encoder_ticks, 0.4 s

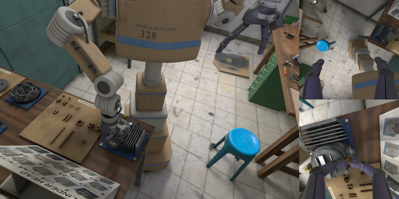R joints 101 15 -131 80 -54 18 -162, 439 -217 101, -3 1 -100, 75 -66 -3, 4, tips 0 -12 130, 0 9 131. L joints 164 10 -140 92 -65 70 -116, 345 221 485, 0 0 -100, 0 -100 0, 126, tips 0 75 146, 0 -74 147. Torso joints 632. Base. Camera 841 -165 790, -66 14 -74, 9 99 10
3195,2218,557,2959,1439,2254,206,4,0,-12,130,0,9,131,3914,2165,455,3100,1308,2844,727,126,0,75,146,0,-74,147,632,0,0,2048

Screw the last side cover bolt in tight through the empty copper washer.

3138,2273,688,2962,1343,2172,729,0,0,0,123,0,-8,120,3914,2164,455,3100,1308,2844,727,126,0,75,146,0,-74,147,632,0,0,2048
